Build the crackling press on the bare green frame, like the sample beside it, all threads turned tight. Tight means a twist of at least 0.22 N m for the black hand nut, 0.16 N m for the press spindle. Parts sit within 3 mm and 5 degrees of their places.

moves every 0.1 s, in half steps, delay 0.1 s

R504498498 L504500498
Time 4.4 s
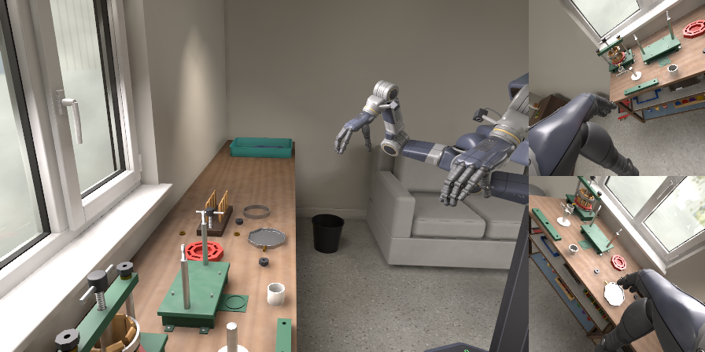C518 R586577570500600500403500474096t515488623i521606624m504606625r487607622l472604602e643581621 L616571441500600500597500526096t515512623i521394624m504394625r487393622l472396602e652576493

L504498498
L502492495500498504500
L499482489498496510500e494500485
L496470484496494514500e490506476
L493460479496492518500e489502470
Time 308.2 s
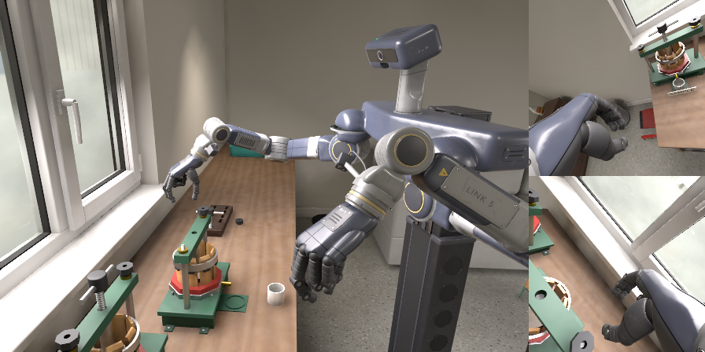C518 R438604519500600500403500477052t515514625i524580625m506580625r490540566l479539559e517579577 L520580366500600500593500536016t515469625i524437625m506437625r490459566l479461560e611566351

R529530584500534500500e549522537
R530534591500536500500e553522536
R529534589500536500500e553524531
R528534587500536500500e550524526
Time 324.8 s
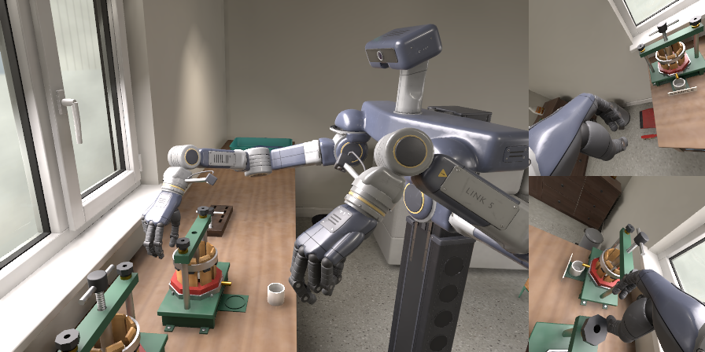C518 R439613456500600501457501410039t513527623i523580625m506581626r490540566l479539560e497580538 L520581366500600500593500536016t515469625i524437625m506437625r490459566l479461560e611565351

R540502508t503486501
R538500491t507490501
R531500477t509496501e498496496
R517500468t510501501
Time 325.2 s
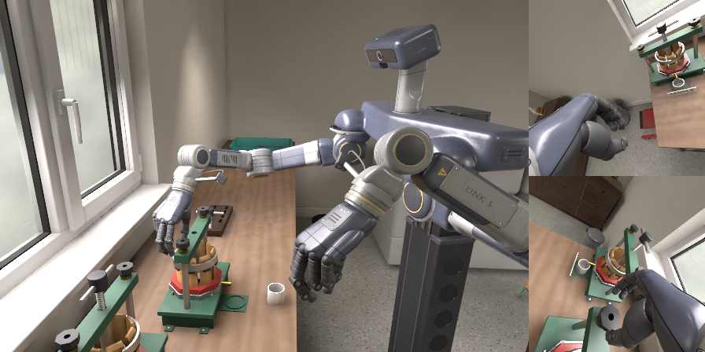C518 R446613458500600501457501409061t508505624i523580625m506581626r490540566l479539560e499582543 L521580366500600500593500536016t515469625i524437625m506437625r490459566l479461560e611566351

R502498465t509507501
R485498472t506511501
R473498483t501514500
R465498498t497516500
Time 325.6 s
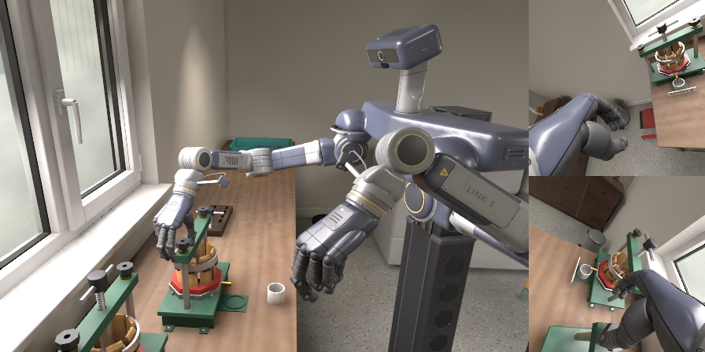C518 R447613452501600501458501409064t522501624i523581625m506581626r490540566l479539560e497581538 L521580366500600500593500536016t515469625i524437625m506437625r490459566l479461560e611566351

R463500515t491513500
R470502534t489506500
R484504542t490498500
R502504542t490492500
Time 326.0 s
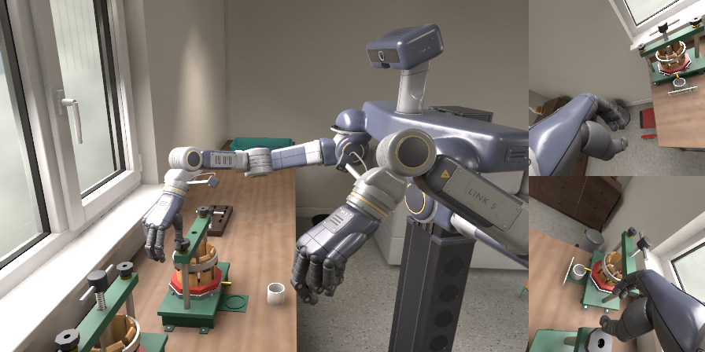C518 R440613453500600501457501410039t520526623i523581625m506581626r490540566l479539560e497580536 L520581365500600500593500536016t515469625i524437625m506437625r490459566l479461560e611565351

R520504537t493487501
R534502523t497484501
R539500506t501485501
R537500489t506490501e503502510
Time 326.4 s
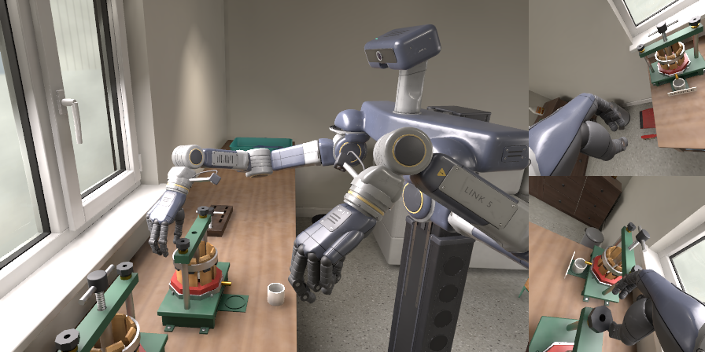C518 R442613459500600501457500410048t507518623i523580625m506581626r490540566l479539560e498582542 L520580366500600500593500536016t515469625i524437625m506437625r490459566l479461560e611566351

R531500477t509496501
R517500468t511501501
R502500465t510507501
R485498472t506511501
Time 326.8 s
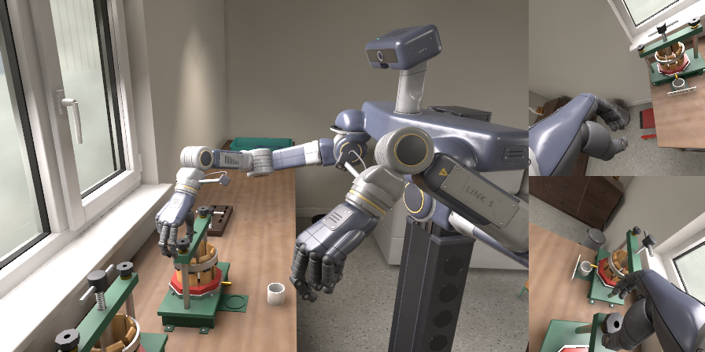C518 R448614454500600501458501409065t516501624i523581625m506581626r490540566l479539560e498582540 L521580366500600500593500536016t515469625i524437625m506437625r490459566l479461560e611566351

R472498481t501514501
R465498498t497516500
R464500517t494513500
R470502534t492505500
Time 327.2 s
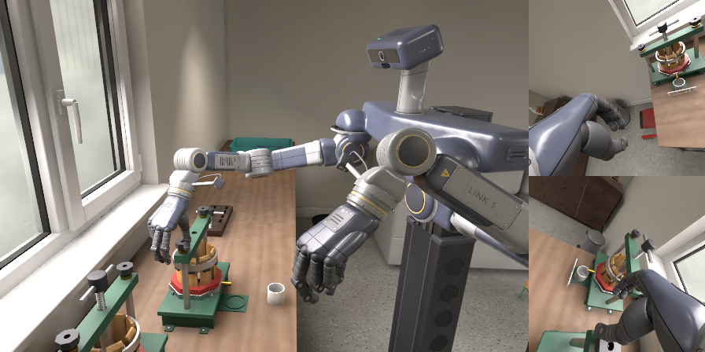C518 R444613450500600501457501410052t526514625i523581625m506581626r490540566l479539560e497580535 L521580365500600500593500536016t515469625i524437625m506437625r490459566l479461560e611566351

R484504542t490498500
R503504544t488492500
R520504537500500500500t490486501e507506535
R533504523t495483501
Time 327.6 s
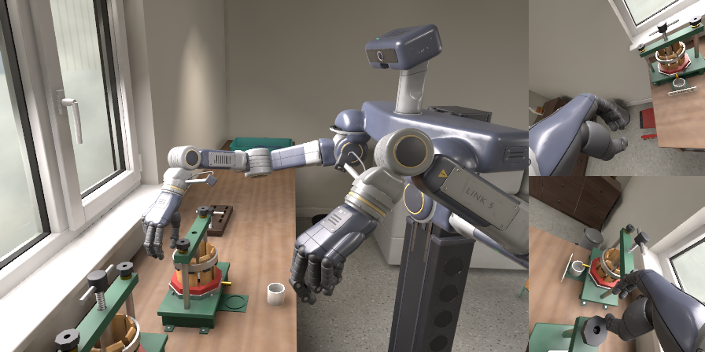C518 R440613457500600501457500410039t511527622i523581625m506581626r490540566l479539560e498581540 L520581366500600500593500536016t515469625i524437625m506437625r490459566l479461560e611565351

R540502508t500484501
R539500488t505489501
R530498475t508494501
R515500469t510500501
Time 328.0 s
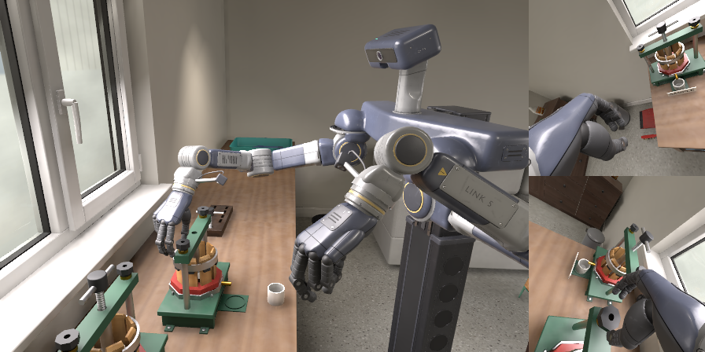C518 R446614458500600501457500410061t506505623i523581625m506581626r490540566l479539560e499582543 L521580366500600500593500536016t515469625i524437625m506437625r490459566l479461560e611566351

R503500467t510506501
R487500471t507511501 L500500500
R473498478t502515500
R465498494t497519500
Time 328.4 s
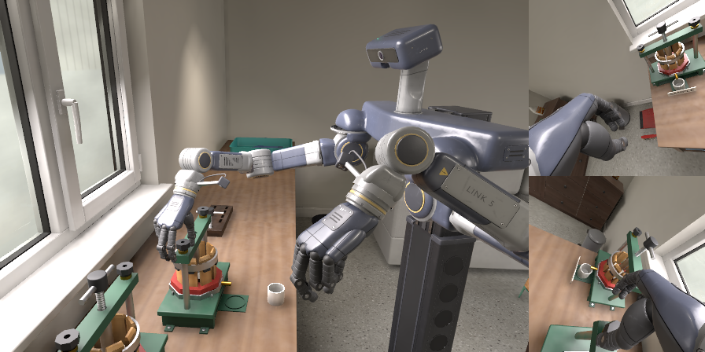C518 R446614452501600501457501410068t523498624i523581625m506581626r490540566l479539560e497581537 L521580366500600500593500536016t515469625i524437625m506437625r490459566l479461560e610566351

R461498507t495522500
R463498520t489525500
R470498529t484528500
R482498534t479529500e504500525
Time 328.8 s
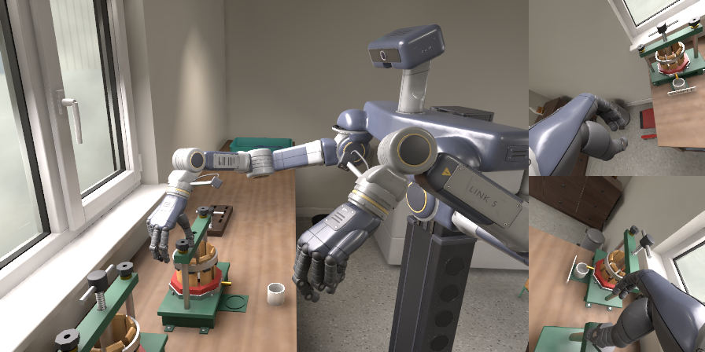C518 R443614453501600501457501410067t538499622i523581625m506581626r490540566l479539560e497581536 L521580366499600500593501536016t515469625i524437625m506437625r490459566l479461560e610565351

R489498535t475528499e504496529
R486498530t473525498
Rt471520498
Rt469517498
